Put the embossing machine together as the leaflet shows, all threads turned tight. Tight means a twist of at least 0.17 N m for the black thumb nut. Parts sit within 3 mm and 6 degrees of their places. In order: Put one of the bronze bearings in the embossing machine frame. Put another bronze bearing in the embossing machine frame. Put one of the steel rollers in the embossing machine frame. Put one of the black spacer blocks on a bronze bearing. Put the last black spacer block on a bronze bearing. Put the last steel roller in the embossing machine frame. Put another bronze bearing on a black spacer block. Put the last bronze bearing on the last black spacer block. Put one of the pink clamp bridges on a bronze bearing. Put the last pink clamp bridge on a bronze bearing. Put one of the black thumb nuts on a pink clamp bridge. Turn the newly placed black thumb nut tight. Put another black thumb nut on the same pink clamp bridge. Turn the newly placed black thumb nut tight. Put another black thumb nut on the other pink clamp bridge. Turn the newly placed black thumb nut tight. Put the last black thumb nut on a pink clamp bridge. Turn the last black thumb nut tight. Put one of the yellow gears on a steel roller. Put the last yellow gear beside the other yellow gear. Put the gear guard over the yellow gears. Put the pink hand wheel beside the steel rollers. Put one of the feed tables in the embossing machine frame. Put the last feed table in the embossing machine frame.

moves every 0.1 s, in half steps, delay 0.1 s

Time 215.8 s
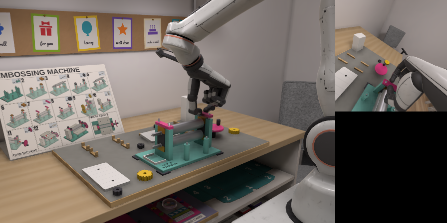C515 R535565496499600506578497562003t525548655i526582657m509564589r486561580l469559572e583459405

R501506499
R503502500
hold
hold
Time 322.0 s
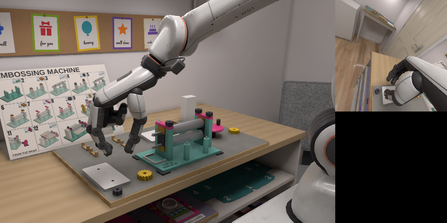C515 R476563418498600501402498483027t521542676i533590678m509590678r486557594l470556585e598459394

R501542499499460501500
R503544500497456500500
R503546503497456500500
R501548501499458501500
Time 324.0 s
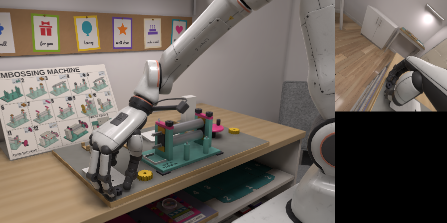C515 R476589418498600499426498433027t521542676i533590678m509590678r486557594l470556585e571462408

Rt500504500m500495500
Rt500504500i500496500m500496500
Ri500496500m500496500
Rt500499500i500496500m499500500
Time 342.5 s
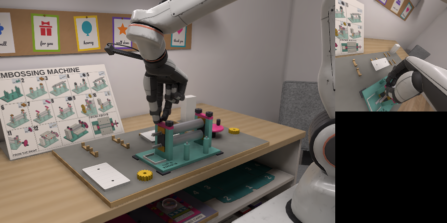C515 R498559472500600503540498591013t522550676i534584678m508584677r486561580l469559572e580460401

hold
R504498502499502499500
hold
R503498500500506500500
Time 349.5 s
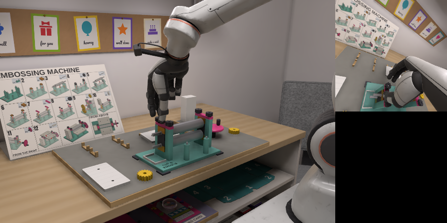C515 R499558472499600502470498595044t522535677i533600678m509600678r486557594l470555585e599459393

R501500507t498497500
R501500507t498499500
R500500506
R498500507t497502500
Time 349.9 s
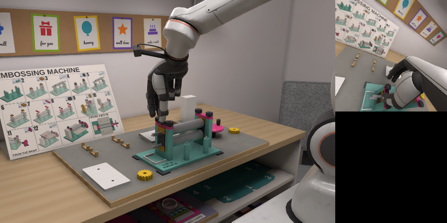C515 R498558474499600502470498595049t522529677i533600678m509600678r486557594l470555585e597459393

R500498508t497503500
R500498508t499503500
R494498508t501502500
R484500510
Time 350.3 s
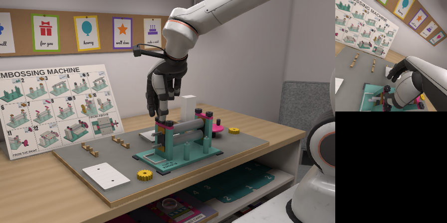C515 R498558475499600502470498595047t520532677i533600678m509600678r486557594l470555585e596458394

R480500514
R480500519t502503500
R485500525t503507499
R492498530t504512499
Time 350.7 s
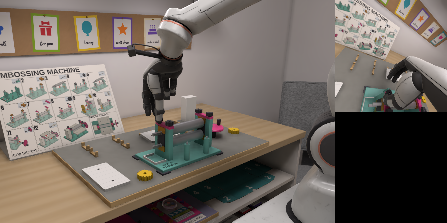C515 R494559478499600502470498595054t519524678i533600678m509600678r486557594l470555585e592458396

R502498531t504518498
R511498529t503524497
R518498524t500529497
R525498517t496534496
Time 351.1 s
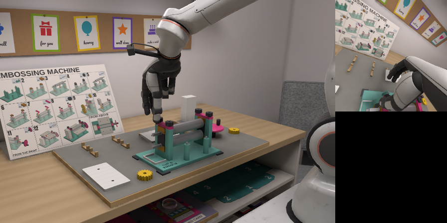C515 R494559481499600501470499595065t527514678i533600678m509600678r486557594l470555585e590458398

R527498510t493539495
R524498502t492541494
R520498495t490542492
R511498492t487540491
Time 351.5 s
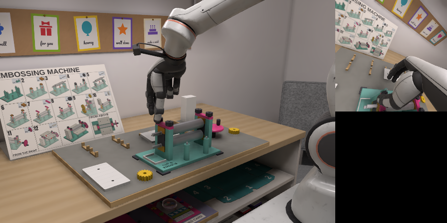C515 R497559481498600501471498596058t536520678i533600678m509600678r486557594l470555585e593458395

R502498493t485538491
R492496497t483534491
R484494504t482531491
R480494514t481530490
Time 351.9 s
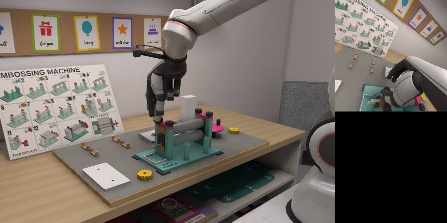C515 R497559477499600502471498596044t531535676i533600678m509600678r486557594l470555585e595458395

R483494525t484529490
R488496534t487530490
R496494540
R508496543t491535490
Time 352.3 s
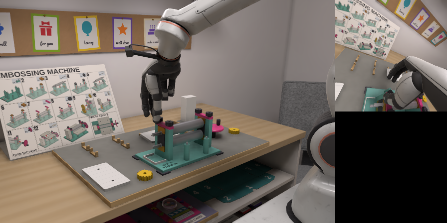C515 R493559477499600501471498596049t519530677i533600678m509600678r486557594l470555585e591458397

R515490541t497515498i500494500m500495500
R515480533t497508499
R515472513t494505499i500494500m500495500
R520476478i500495500m500495500
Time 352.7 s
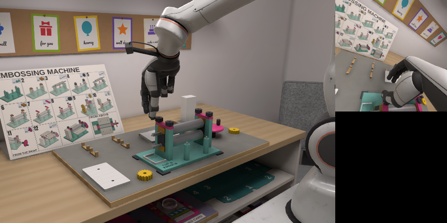C515 R493557483499600502472498596036t525539676i533596678m509596678r486557594l470555585e590458398

R519482454t501500501i500499500m500499500
R524496444t501510499i500496499m500497499r500500498l501501498
R519512454t500501500i500499500m500499500r499500500l501500500
R509526478t500504500m500498500
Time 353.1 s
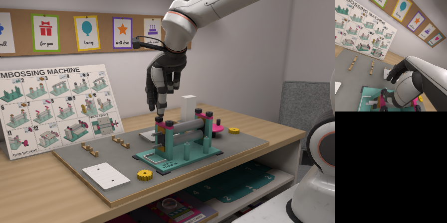C515 R498554475499600503470497595034t521537676i533592678m509593678r486557593l470555584e598459393

R503528494t500503500i500498500m500499500
R501516501t501515497i499493498m499494498r500501497l500501497
Rt500502500i501500500m500499500r501500500l500500501
Rt500503500i500498500m500498500r501500500l500500499
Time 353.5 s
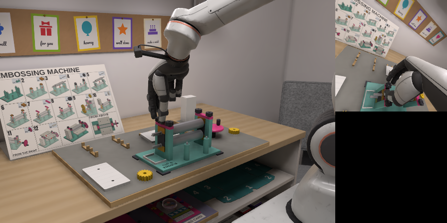C515 R499559472499600502470497595024t522544676i533588678m509590677r485557593l470556584e599459393

Rt499494502i501504501m500503502r500500502l500499502
R501500499500498500500t500497501m500502501
R501500499500494500500i500503500
R501498501500494500500t500505500i500494500m500495500
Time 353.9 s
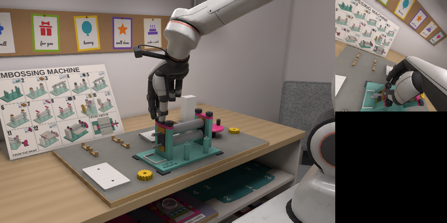C515 R499559472499600502469498595026t521543676i534590678m509590678r486557594l470555585e599459393

R501498501500496500500i500494500
Rt500505500m500495500
Rt500504500m500495500
Rt500499500m500499500
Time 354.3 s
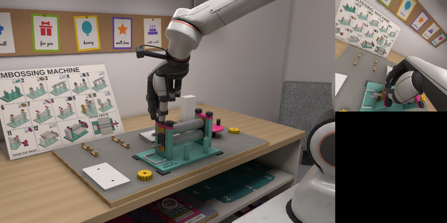C515 R499559472499600502466498594017t521547677i534586679m509585678r486557594l469555585e599459392

Rt501508497i499494498m500496498r500500498l501501498
Rt501516495i498490497m500493496r500500496l501501496
Rt501518495i498490497m500492496r500500496
Rt501517495i498490497m499492496r500500496l501501496
Ri498490497r500500496l501501496
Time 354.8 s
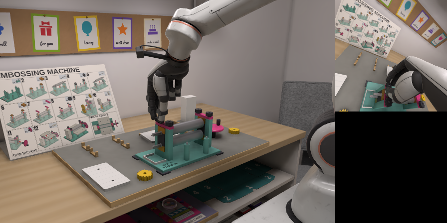C515 R499559472499600502466498594014t522549676i534585678m509584678r486557590l470556581e599459392

R503500500500514500500t501517494m499491496r500500496
R503500500500542500500t501518494r500501496l500501497
R500500500500562500500t502519494i498488496r500501496l500501497
R500498500500570500500t503521493i498487496m500489496r500501496l500501497
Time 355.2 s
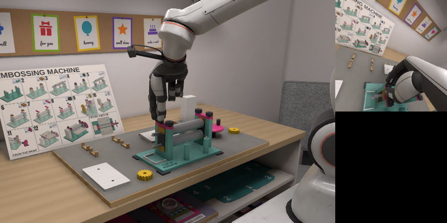C515 R498559472499600502487498599013t519550676i534584678m508584677r486558585l470557577e596458394

R500498500499570499500t506523492m500488495r500501496l500501497
R501500501497570497500t508523492l500501497
R501500501499572499500t510520494i497491497r499502498
R503500500500570497500t512517495i497493497m499489495r499502498l500501499
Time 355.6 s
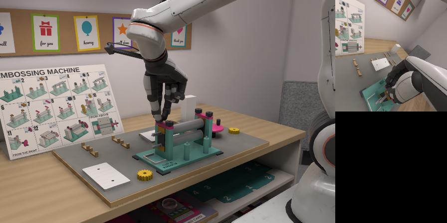C515 R498559472500600502539498592011t514551675i535581678m509585678r486559581l469559573e582459400

R503500500497558497500t514520494i497492497m499488495
R504500499497530497500t514523492i497490496m499486494r500502499
R506500497499508499500t515523492
Ri497491497m499485493
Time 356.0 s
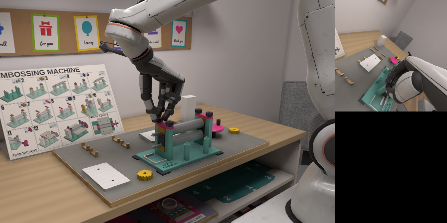C515 R497559473502600502567497574011t518551675i534581677m509586678r486561579l469560572e569462406

hold
R503498500500500500500
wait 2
Rm500484492
R503498500500500500500
hold
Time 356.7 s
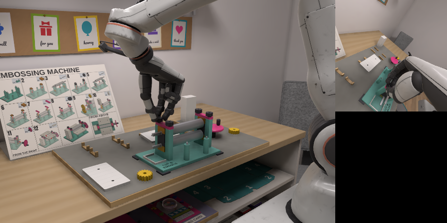C515 R497558473501600502567497575011t519551675i534581677m508586679r486562579l469560572e569462406

hold
Rt511522492m499483492
Rt509516495i498493497m500487494
Rt503506498i499498499m500496498
Rt500499500i500501500m500501500
Rt500499500i500501500m500501500
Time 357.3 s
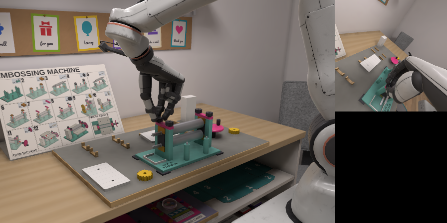C515 R497558473501600502566498575012t519551675i534581677m509587678r486562579l469560572e569462406

Rt501498500i500502500m500501500
Rt501498500i500502500m500502500
Rt501497500i500503500m500503500
hold
